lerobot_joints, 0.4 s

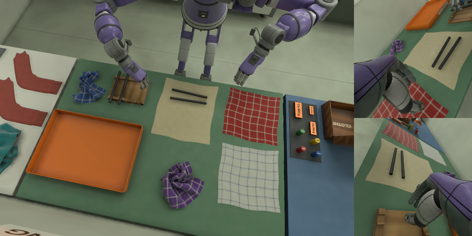R joints 76 70 -52 106 98 -60 -39, 472 -250 85, 0 0 -100, 43 90 0, 20, tips 15 29 124, 21 65 125, 4 65 126, -13 65 121. L joints 99 89 -71 140 74 -56 26, 392 234 163, 0 1 -100, -86 50 0, 45, tips 15 -17 124, 21 -77 126, 4 -77 125, -12 -78 122. Torso joints 399. Base. Camera 992 16 971, -37 -5 -93, -18 98 2
{"right_j1.pos": 75.6, "right_j2.pos": 69.5, "right_j3.pos": -52.2, "right_j4.pos": 105.8, "right_j5.pos": 98.1, "right_j6.pos": -60.0, "right_j7.pos": -38.9, "right_grip.pos": 21, "right_thumb_x.pos": 15.3, "right_thumb_y.pos": 29.3, "right_thumb_z.pos": 124.2, "right_index_x.pos": 21.4, "right_index_y.pos": 64.5, "right_index_z.pos": 125.4, "right_middle_x.pos": 4.4, "right_middle_y.pos": 64.6, "right_middle_z.pos": 125.6, "right_ring_x.pos": -12.8, "right_ring_y.pos": 65.1, "right_ring_z.pos": 121.4, "left_j1.pos": 99.1, "left_j2.pos": 89.1, "left_j3.pos": -70.8, "left_j4.pos": 140.3, "left_j5.pos": 74.1, "left_j6.pos": -56.0, "left_j7.pos": 25.7, "left_grip.pos": 47, "left_thumb_x.pos": 15.4, "left_thumb_y.pos": -16.9, "left_thumb_z.pos": 124.5, "left_index_x.pos": 20.9, "left_index_y.pos": -76.7, "left_index_z.pos": 125.6, "left_middle_x.pos": 4.1, "left_middle_y.pos": -76.9, "left_middle_z.pos": 125.3, "left_ring_x.pos": -12.4, "left_ring_y.pos": -77.7, "left_ring_z.pos": 121.7, "t1.pos": 399.0, "forward.pos": 0.0, "left.pos": 0.0, "turn_left.pos": 0.0}

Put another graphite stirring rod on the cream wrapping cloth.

{"right_j1.pos": 76.8, "right_j2.pos": 66.8, "right_j3.pos": -50.1, "right_j4.pos": 90.9, "right_j5.pos": 107.8, "right_j6.pos": -73.2, "right_j7.pos": -64.8, "right_grip.pos": 21, "right_thumb_x.pos": 15.2, "right_thumb_y.pos": 29.4, "right_thumb_z.pos": 124.2, "right_index_x.pos": 21.4, "right_index_y.pos": 65.2, "right_index_z.pos": 124.8, "right_middle_x.pos": 4.4, "right_middle_y.pos": 64.6, "right_middle_z.pos": 125.7, "right_ring_x.pos": -12.8, "right_ring_y.pos": 65.2, "right_ring_z.pos": 121.4, "left_j1.pos": 99.1, "left_j2.pos": 89.0, "left_j3.pos": -70.8, "left_j4.pos": 140.3, "left_j5.pos": 74.1, "left_j6.pos": -56.0, "left_j7.pos": 25.7, "left_grip.pos": 46, "left_thumb_x.pos": 15.3, "left_thumb_y.pos": -17.0, "left_thumb_z.pos": 124.5, "left_index_x.pos": 20.9, "left_index_y.pos": -76.0, "left_index_z.pos": 125.6, "left_middle_x.pos": 4.1, "left_middle_y.pos": -76.2, "left_middle_z.pos": 125.3, "left_ring_x.pos": -12.4, "left_ring_y.pos": -77.5, "left_ring_z.pos": 121.7, "t1.pos": 399.0, "forward.pos": 0.0, "left.pos": 0.1, "turn_left.pos": 0.0}
